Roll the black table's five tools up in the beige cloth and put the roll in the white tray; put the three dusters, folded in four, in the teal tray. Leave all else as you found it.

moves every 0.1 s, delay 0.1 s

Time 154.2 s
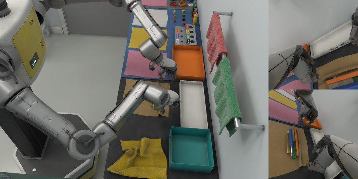C550 R543749424501600500568500573020t514524634i517575635m506547580r489543571e458701350 L548749470500600499401500483020t514477634i517428634m507453578r489457570e484664537

R499498500500491500500t500504500i500497500m501500500r500500499 L499499498501482500500t500496500i500501500m500500501r500500501
R499498500500492500500t500501500i500499500m500500501r501500500 L499499498501483500500t500499500i499499500m500500501
R500498501500492500500t500501500i500499500 L499498498500483500500t500499500i500501500
R500499501500491500500i500501500r500500501 L499498499500483500500t500500501i499497500
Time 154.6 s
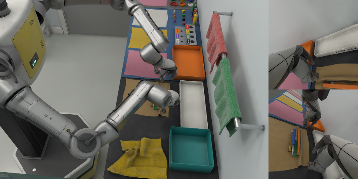C550 R543749424501600500559500581018t515526634i517574635m507547580r490543571e459699350 L548748470500600500409500458018t515474634i517427635m507453580r489457571e486666531

R499499501500491500500 L499499499501483500500
R499498500500492500500 L499499499501483500500t500499500
R499498500500492500500 L499498498500483500500
R499498500500491501500 L499498498500482500500
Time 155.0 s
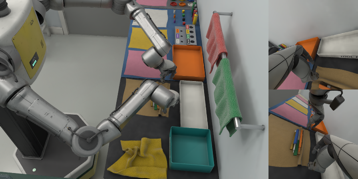C550 R543749424501600500548500588019t515526634i517575635m507547581r489543572e461696351 L548748469500600500422500437019t515474634i516425635m507453580r489457571e487667524

R499499501500491501500 L499498499501482500500
R500499501500492500500e508491507 L499499499501483500500
R500499501500492500500 L499499499500483500500
R499498501500491500500 L499499499500483500500
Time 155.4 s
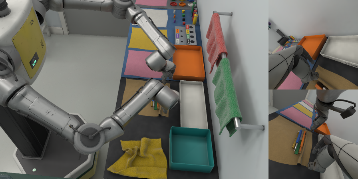C550 R543749425500600500536500593019t515526634i517575635m507547581r489543572e463693352 L548748469500600500441500419019t515474634i516425635m507453580r489457571e488669516

R499498501500491500500 L498499499500483500500
R499498501500492500500 L499498499500483500500
R499499501500492500500 L499498499501483500500
R499499501500492500500 L499499499501483500500
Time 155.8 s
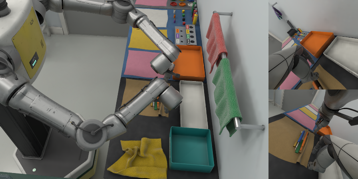C550 R543749425500600500524500597019t515526634i517575635m507547581r489543572e465692355 L548748468500600499464500407019t515474634i516425635m507453580r489457571e488670509

R499499501500492500500 L499500499500484500500
R499501501500493500500 L499502499500486500500
R500504502500495500500 L500505500500490500500
R499508502 L501509501500495500500
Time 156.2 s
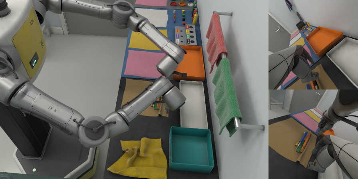C550 R544749425501600500513499599019t515526634i517575635m507547581r489543572e467691358 L548749467500600500486500401019t515474634i516425635m507453580r489457571e487672502

R499511501499499500500 L501512502500498499500
R499513501 L501513502
R499512502 L501513501
R499510502 L501511501
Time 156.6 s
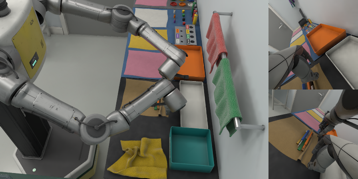C550 R544755426500600500512500599019t515526634i517575635m507547581r489543572e467693361 L549754468500600500489500401019t515474634i516425635m507453580r489457571e486675498

R499506501 L500507502
R499503501 L499503501
L499501500
R499499500 L499500500500500500500
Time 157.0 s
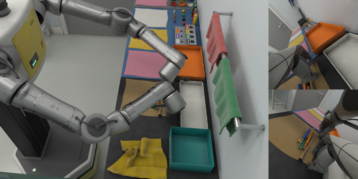C550 R544757426500600500512500599019t515526634i517575635m507547581r489543572e467694362 L550757468500600500489500401019t515474634i516425635m507453580r489457571e486676497

hold
L498498501
hold
hold
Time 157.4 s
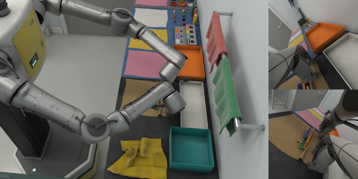C550 R544757426500600500512500599019t515526634i517575635m507547581r489543572e467694362 L550757468500600500489500401019t515474634i516425635m507453580r489457571e486676497

hold
hold
R498499501
hold
R499499501 L499498501
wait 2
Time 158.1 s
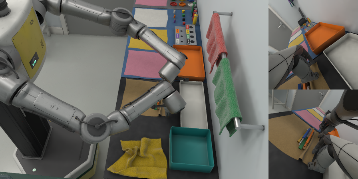C550 R544757426500600500512500599019t515526634i517575635m507547581r489543572e467694362 L550757468500600500489500401019t515474634i516425635m507453580r489457571e486676497

hold
L498499501
hold
R498499501 L498500500
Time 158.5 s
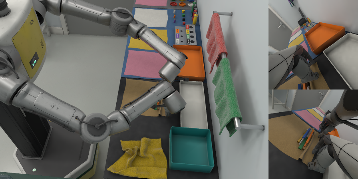C550 R544757426500600500512500599019t515526634i517575635m507547581r489543572e467694362 L550757468500600500489500401019t515474634i516425635m507453580r489457571e486676497

R497499502501500500500 L498500499501500500500
R497500502 L498500498
R497500502502500500500 L499500497502500500500
R497500502 L499501499
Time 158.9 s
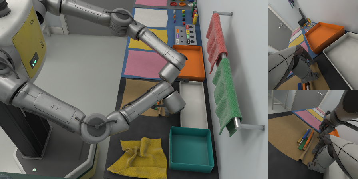C550 R544758427500600501512499599019t515526634i517575635m507547581r489543572e466694362 L550758467500600502489502401019t515474634i516425635m507453580r489457571e486677495

R498501501 L498501499
L498500501
R499501501 L498500501t500499500
L499501501t501495499i501504500m500500498r500500499
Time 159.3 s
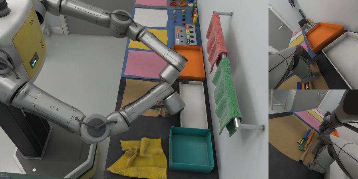C550 R543758427500600502512498599019t515526634i517575635m507547581r489543572e466695362 L550758467500600502489502401019t515474634i516425635m507453580r489457571e485677494

R498500501 Lt501493499i501506499m500500496r500500497
Lt501493499
Lt500495499m500500496r500500497
R499500500 L498500502t500498500i499500500m500500497r500500497
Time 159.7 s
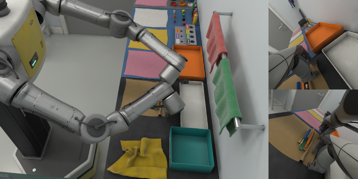C550 R543758427500600502512498599019t515526634i517575635m507547581r489543572e466695362 L550759467500600502489502401011t516468633i517430634m507453576r489457568e485677493

Lt499500500i499498501m500500497r500499497
Lm500500499r500499499
Lm500500501r500499501
Lm499500502r500500502
Rt500500501 Lt500501501i500499500m499500503r500500502
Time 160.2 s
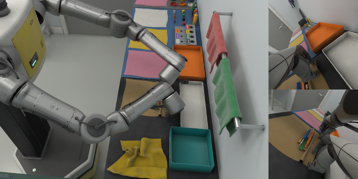C550 R543758427500600502512498599019t515526634i517575635m507547581r489543572e466695362 L550759467500600502489502401012t516468633i516428635m507453575r489456567e485677494

Rt500501500i499499500 Lr500501502
R499500501t500503500i500498500m500500499r500500499 L498500500t500502500m500500502
R499500502t500505499i500495499m500500497r500500497 L498500499t500502500m500500504r500501504
R499500503t501503500i500498500m500500499r500500499 Lt500499500i500502500m500500503r500500503
R499500503i500498500 L498500498t500496500i500505499m500500499r500499499
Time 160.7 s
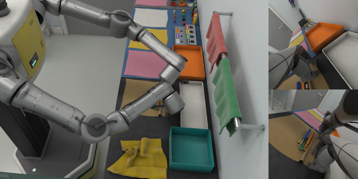C550 R543758428500600502512498599015t515528634i517572635m507547579r489543570e466695363 L550759467500600502489502401012t516468633i516427635m507454579r489457571e485677493

R499500503t500505499i500497499m500500499r500500499 L498500498t500496500m500500497r500500497
Rt500503500i499499500m500500501r500500501 L498500498m500500496r500500497
R499500502t500502500i499499500 Lt500498500m500500497r500500497
R499500502t500503499i500498500m500500501r500500501 L499500499i500502500m500500497r500500497
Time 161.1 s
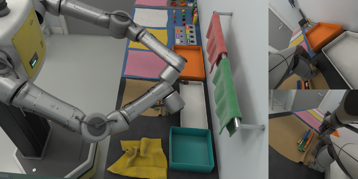C550 R543758428500600502512498599013t515530634i516571635m507547579r489543570e467695363 L549759466500600502489502401005t516464633i517431634m507453576r489456568e485677492

R499500502t500501500i500500501m500500501r500500501 Lm500500497
Rt500504500i500498500 Lt499499500i500502500m500499498r500499498
Rt500503500i500498500m500500499r500500499 Lt499499500m500499498
Rt500501500i500498500m500500501r500500501 Lt500498500i500501500
Rt500501500i500499500r500500501 Lt500498500i500501500r500499499
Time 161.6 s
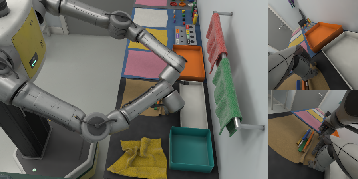C550 R543758429500600502511498599010t515531634i517569635m507547579r489543571e467695363 L549759465500600502489502401003t517462633i517434634m507453572r489455564e485677492

Rt500506499i500495499m500500499r500500499 Lt500498500i500502500
Rt500501500i500499500m500501500r500500499 Li500501500
Rt500503499i500497499 Lm500500501r500500501
R499500501t500500501i500501500m500500501r500500501 L498500500t500498500i500502500
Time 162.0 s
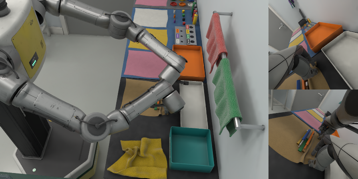C550 R544758429500600502511498599008t516533634i517567635m507547580r489543571e467695363 L549759465500600502489502401002t517461633i517435634m507453571r489454564e485677492

R499500502t500501500i500499500
R499500503t500505499i500496499m500500498r500501498 L498500499t500498500r500500499
R500500503t501503500i500499501m499500500r500500501 L499500499t500497499i500502499
R499500503t501505500i500497501m500500501r500500501 L499500499t500498499
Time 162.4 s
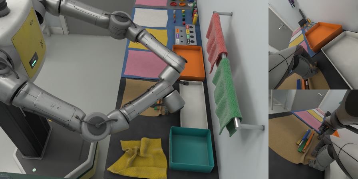C550 R544758430500600502512498599005t516535634i517564635m507547579r489544570e467695364 L549759465500600502489502401000t517459633i517436634m507453572r489455564e485677491

R499500503i500498501 L498500499i500502500
R499500503t501505500i501496500 L498499499
R499500504t501504499i501496499m500500499r500500499 L498499499m500500499
R499500504t501507498i501494498m500500497r500500497 L498500498
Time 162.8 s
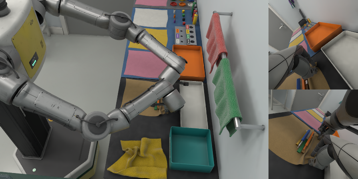C550 R544758431500600502512498599001t516536635i518561636m507547580r489543572e467695365 L549759464500600502489502401000t517458632i517437635m507453572r489455563e485677490

R499500503t501504500i500497500m499500500r500500499 Lt499499500
Rt501504501i500498501m500500501r500500501
Ri500498501
R499500501t501506500i501495500 L499500500i500502499
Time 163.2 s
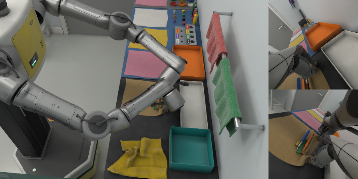C550 R544758431500600502512498599000t517540635i518558636m507547580r489543571e467695365 L549759464500600503489503401000t517457632i517437635m507453571r489455563e485677490

Rt501507500i501494499
Rt501507499i501494498
Rt501509497i501493498m500500499r500500499
Rt501511496i501491497m500500496r500500497
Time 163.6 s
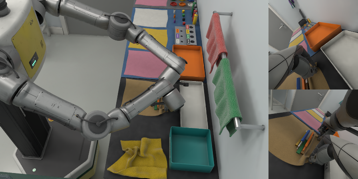C550 R544758431500600502512498599000t517541636i518557636m507547580r489544571e467695365 L549759464500600502489502401000t517457632i517438634m507453571r489455563e485677489

hold
Rm500500496r500500497
Rm500500497r500500497
Rm500500497r500500497
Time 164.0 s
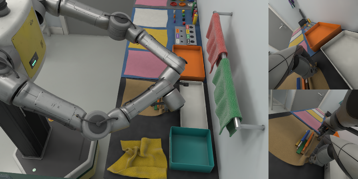C550 R544758431500600502512498599000t517541636i518556636m507547575r489544568e467695365 L549759464500600502489502401000t517457632i517438634m507453571r489455563e485677489

Rm500500497r500500497
Rr500501498
Rr500501498
Rr500501499
Rm500501499
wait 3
